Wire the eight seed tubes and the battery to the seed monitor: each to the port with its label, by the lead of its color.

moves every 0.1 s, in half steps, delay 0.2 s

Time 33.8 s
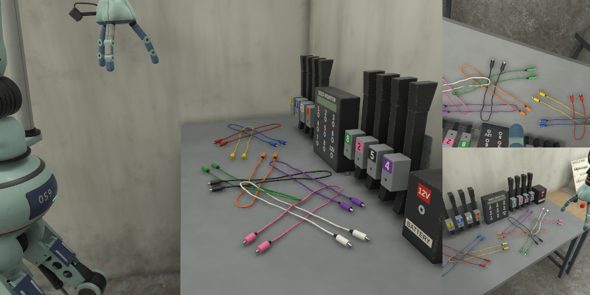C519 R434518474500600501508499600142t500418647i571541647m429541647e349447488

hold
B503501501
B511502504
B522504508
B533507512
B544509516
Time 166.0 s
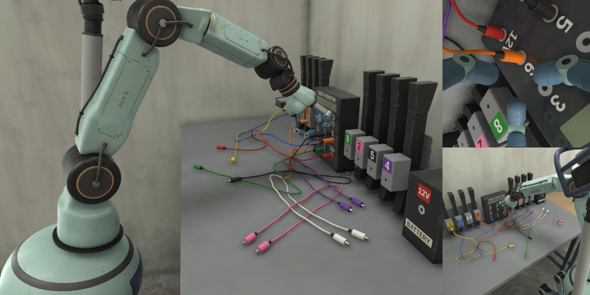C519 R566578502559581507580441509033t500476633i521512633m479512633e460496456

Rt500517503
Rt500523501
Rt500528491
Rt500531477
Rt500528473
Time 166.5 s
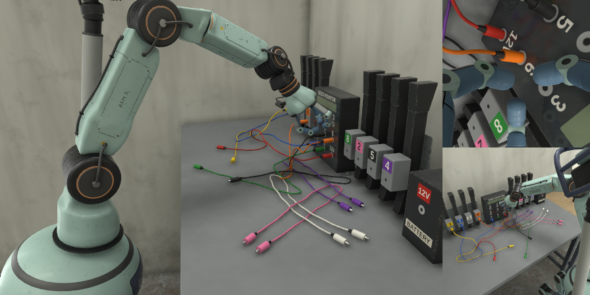C519 R566578502559581507580441509018t500498633i521512633m479512633e460496456

Rt500521477
hold
hold
hold
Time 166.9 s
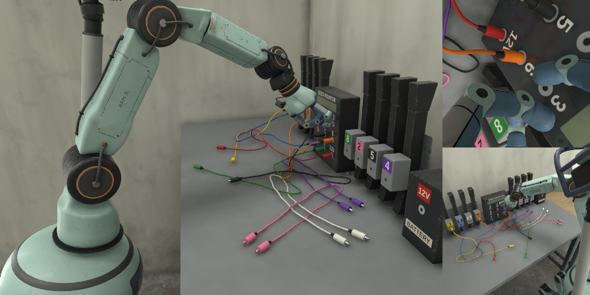C519 R566578502559581507580441509035t500527604i521512633m479512633e460496456

R472496488
R450494469500502500500
R459494437500510496500
R487500412500520494500
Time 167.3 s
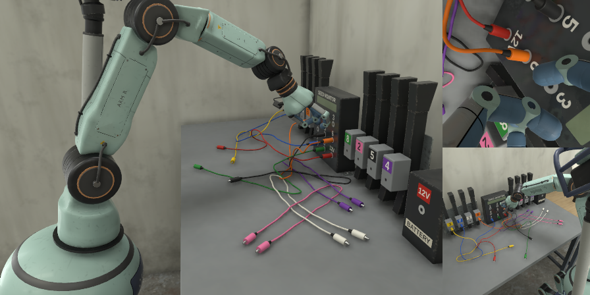C519 R561577499559581507580441509036t500529602i521512633m479512633e455493453

R512504400500524494500
R524504400500524492500
R528506398498524492500
R530512398498524492500
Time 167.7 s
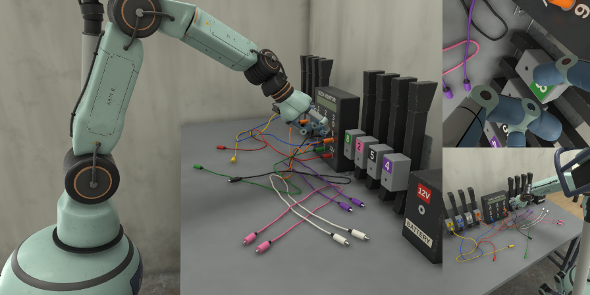C519 R562578478563577497577437496036t500529602i521512633m479512633e451491448

R530526406498524492500
R525540416496524492500
R521554434496522492500
R515560458498518492500
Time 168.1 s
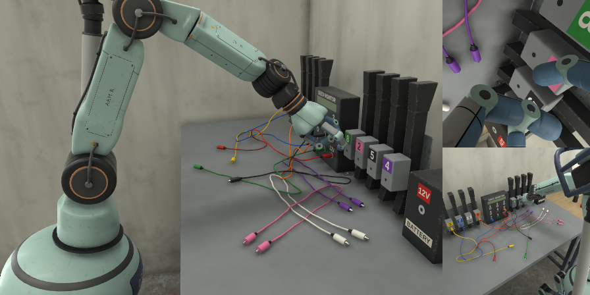C519 R568583457566574485572432483036t500529602i521512633m479512633e455492446

R508558476498512494500
R504546486498508498500
R502526494
R500510498
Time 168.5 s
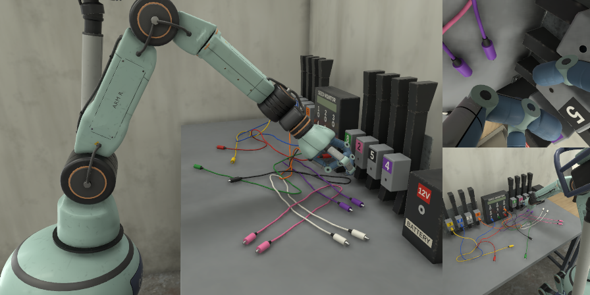C519 R570596450567571477567430477036t500529602i521512633m479512633e463497448

hold
hold
R504524498
R508548496500502498500
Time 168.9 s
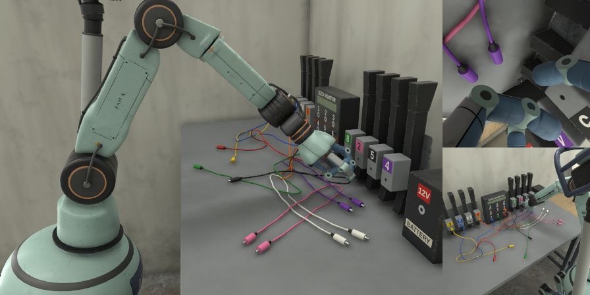C519 R570596450567571477567430477036t500529602i521512633m479512633e464497448

R510556494
R508552494
R506544496
R506532498
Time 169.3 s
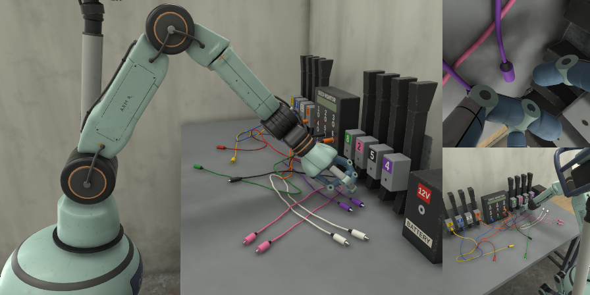C519 R572607449567570476566429477036t500529602i521512633m479512633e471502449

R504514498
hold
R500502500
hold
